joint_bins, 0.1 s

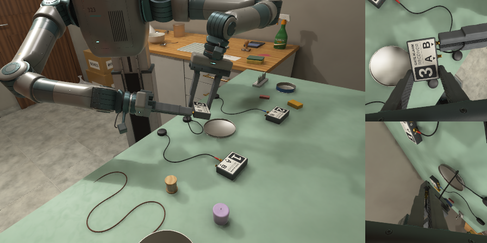R joints 68 1 -89 79 -55 23 77, 542 352 113, -12 95 -27, -71 -28 -65, 7. L joints 68 80 -69 123 -86 76 49, 477 390 104, 11 -27 -96, 12 -95 28, 54. Torso joints 760. Camera 1173 390 486, -84 -7 -54, -5 100 -6

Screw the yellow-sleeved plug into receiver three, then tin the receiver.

128 128 128 128 128 128 128 45 128 128 128 128 128 128 128 80 128
